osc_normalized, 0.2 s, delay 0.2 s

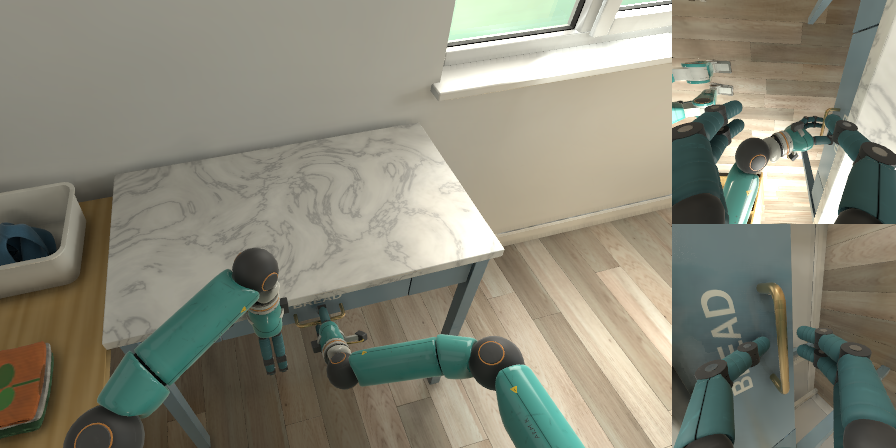R 712 41 733, 84 5 -54, -54 -3 -84, 30, tips 0 -24 146, 12 22 147, -12 22 147. L 569 162 936, -1 0 -100, 100 6 -1, 91, tips 0 55 145, 12 -53 147, -12 -53 147. Base. Camera 135 124 1748, 65 -14 -75, -21 -98 0

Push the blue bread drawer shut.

[-0.144, -0.007, 0.087, 0.000, 0.000, 0.000, -0.09, 0.000, 0.000, -0.006, 0.000, 0.020, 0.000, 0.000, 0.017, 0.000, 0.000, 0.000, 0.000, 0.000, 0.000, 0.000, -0.46, 0.000, 0.000, 0.000, 0.000, 0.000, 0.000, 0.000, 0.000, 0.000, 0.000, 0.000, 0.000]
